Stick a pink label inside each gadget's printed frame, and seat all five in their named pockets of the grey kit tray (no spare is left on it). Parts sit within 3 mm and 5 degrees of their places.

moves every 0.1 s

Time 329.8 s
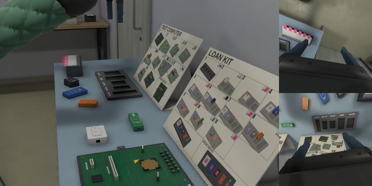C521 R473535556500600500459500591110e458501431 L365540669500600500459500591110e240503669

R499499498 L499498499
R499496499 L499496498
R500489499e502493506 L499489498e505488501
R500480499e502484505 L499480499e505479501
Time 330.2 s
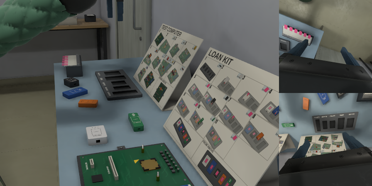C521 R473532556500600500459500591110e458499432 L365537669500600500459500591110e240502669

R499474498e502479505 L499473499e505473501
R499473498e501479506 L499473498e506473500
R499475498e501480506 L499475498e506475500
R500480499e502482505 L500480499e506478501
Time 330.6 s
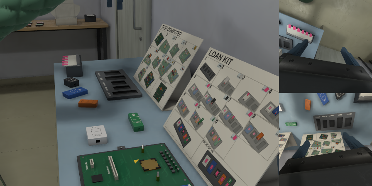C521 R473522556500600500459500591110e458489432 L365527669500600500459500591110e240491669

R500488499e503488505 L500488499e505484503
hold
hold
R499499498
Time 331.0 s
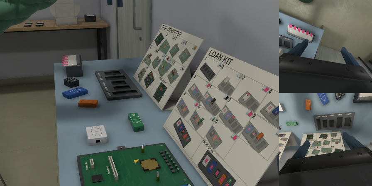C521 R473521556500600500459500591110e458486431 L365525669500600500459500591110e240488670

hold
R499498498500500500460
R495501501500500500460
R490507506500501500460
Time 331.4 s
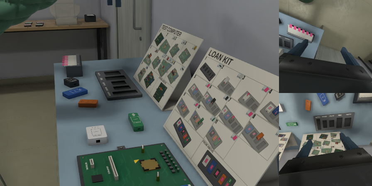C521 R472521556500600500459500591081e458486432 L365525669500600500459500591110e240488669

R483514513500502500460
R477519518501502500460
R471524522501502500465e504503523
R467527524500503500500e503502527
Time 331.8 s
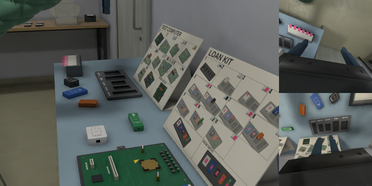C521 R462531565500600500462500592025e459487438 L365525669500600500459500591110e240488669

R465529525500503500500e504504531
R464531526500503500500e504506533 L499498498
R465530526501503500500e503506534
R465530527501503500500e502507536
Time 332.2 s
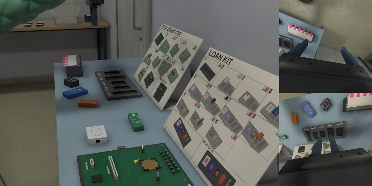C521 R447544577500600500466500594025e460487449 L365525669500600500459500591110e240488669

R465529526501503500500e502508538
R465529526500503500500e501508539
R466529526500504500500e499507540
R465530527501503500500e498509541
